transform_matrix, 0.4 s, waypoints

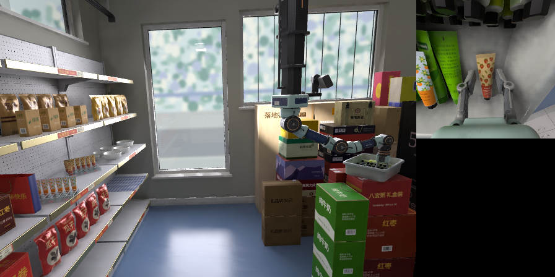R 561 -252 937, -3 -2 -100, 34 -94 0, 42. Base. Camera -1072 -1240 1517, 36 92 -19, 93 -37 -4
matrix: 0.938 0.345 -0.034 0.561 0.344 -0.939 -0.015 -0.252 -0.037 0.002 -0.999 0.937; gripper: 0.042
base: 0.000 0.000 0.000

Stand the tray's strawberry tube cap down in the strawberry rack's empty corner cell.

matrix: 0.943 0.333 -0.024 0.561 0.333 -0.943 -0.011 -0.252 -0.027 0.003 -1.000 0.931
